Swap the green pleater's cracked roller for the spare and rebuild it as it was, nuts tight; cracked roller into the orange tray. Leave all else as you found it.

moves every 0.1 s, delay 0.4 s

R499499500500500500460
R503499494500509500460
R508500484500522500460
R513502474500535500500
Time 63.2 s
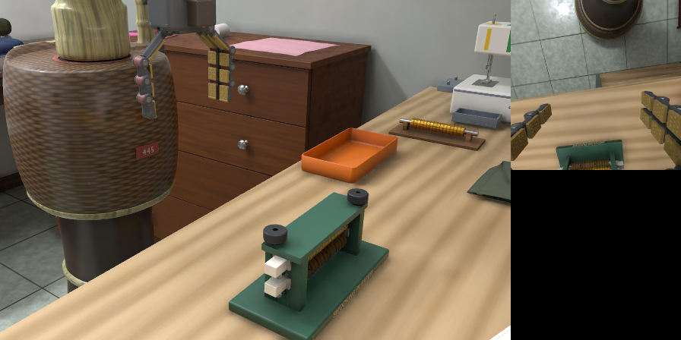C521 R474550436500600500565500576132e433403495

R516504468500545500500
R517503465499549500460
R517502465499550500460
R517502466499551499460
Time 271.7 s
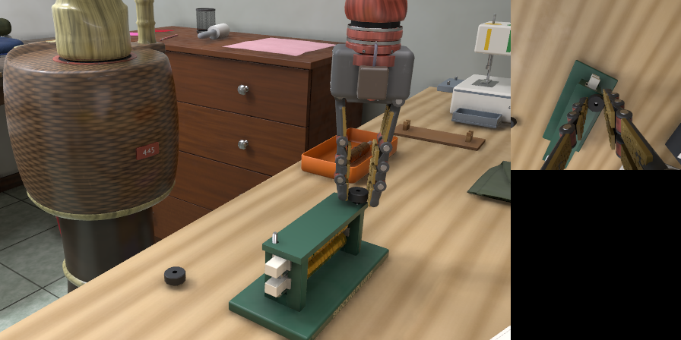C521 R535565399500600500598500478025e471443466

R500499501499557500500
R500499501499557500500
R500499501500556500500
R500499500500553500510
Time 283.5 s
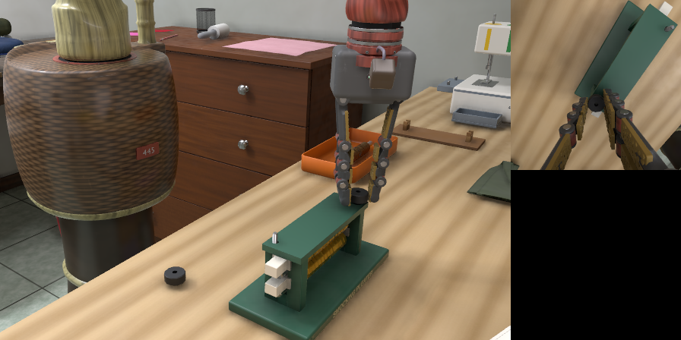C521 R535565399500600500401500514025e472443466

R500499501500558500500
R500499501500558500500
R500499501500557500500
R500499501499557500500
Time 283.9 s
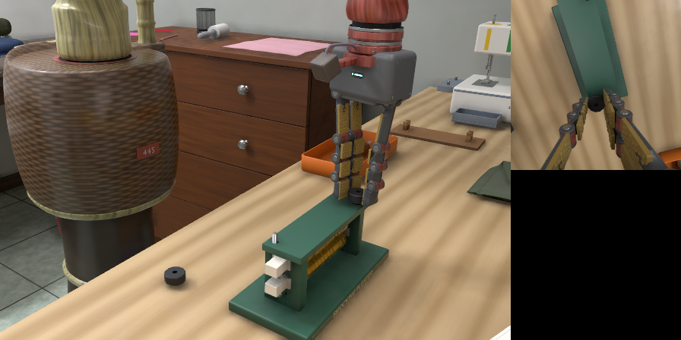C521 R535565399500600500443500582025e472443466

R500499501499558500500
R500499502499558500500
R500499501499557500500
R500499501499557500500
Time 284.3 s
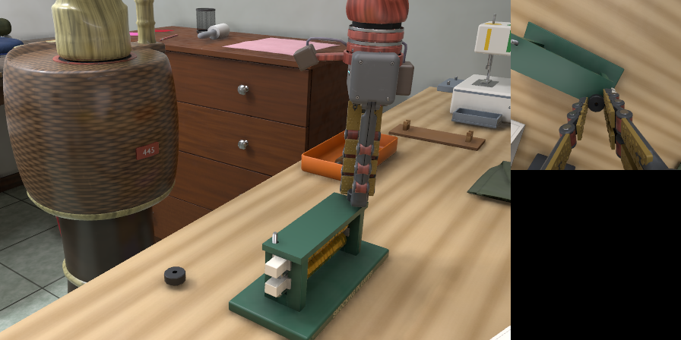C521 R535565399499600500522500597025e472444466

R500499501500557500500
R500499501500558500500
R501499501499558500500
R501499501499557500500
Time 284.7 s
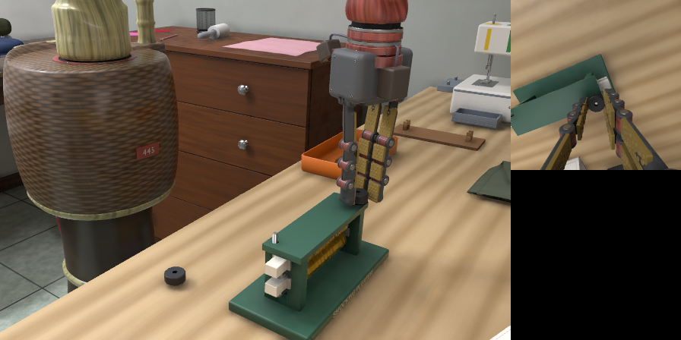C521 R535565399500600500587500549025e472443466

R501499501499557500500
R501499501500558500500
R501499501500558500500
R501499501499557500500
